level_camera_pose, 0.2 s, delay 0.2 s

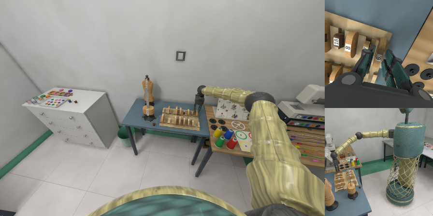R 361 738 856, 0 100 0, 99 0 -17, 29. Base. Head -10 40. Camera 818, 0 64 76, 100 0 0
R590684464500600500599500483029 B500500500 E500500

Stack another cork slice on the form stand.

R590689464500600500599500483029
